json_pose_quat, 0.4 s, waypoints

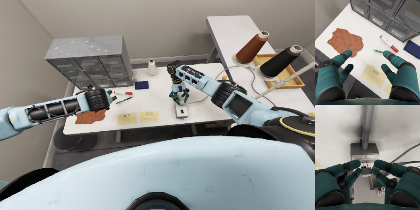R 413 -234 70, -52 -17 -84, 5 -99 17, 24, tips 19 -20 109, 19 20 109, -19 18 133, -19 -22 134. L 439 212 188, 48 26 -84, 48 -88 0, 68, tips 18 42 131, 19 -42 131, -19 -42 131, -19 42 131. Base. Head -12 65. Camera 114 -12 715, 42 -9 -90, -21 -98 0
{"right": {"position": [0.413, -0.234, 0.070], "rotation": [0.087, 0.958, 0.000, -0.273], "gripper": 0.024, "thumb": [0.019, -0.020, 0.109], "index": [0.019, 0.020, 0.109], "middle": [-0.019, 0.018, 0.133], "ring": [-0.019, -0.022, 0.134]}, "left": {"position": [0.439, 0.212, 0.188], "rotation": [0.068, -0.929, -0.238, -0.275], "gripper": 0.068, "thumb": [0.018, 0.042, 0.131], "index": [0.019, -0.042, 0.131], "middle": [-0.019, -0.042, 0.131], "ring": [-0.019, 0.042, 0.131]}, "base": [0.000, 0.000, 0.000], "head": [-0.208, 1.127]}

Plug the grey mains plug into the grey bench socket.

{"right": {"position": [0.412, -0.234, 0.064], "rotation": [0.083, 0.959, 0.001, -0.272], "middle": [-0.019, 0.009, 0.130], "ring": [-0.019, -0.013, 0.132]}, "left": {"position": [0.438, 0.211, 0.188], "ring": [-0.019, 0.043, 0.131]}}
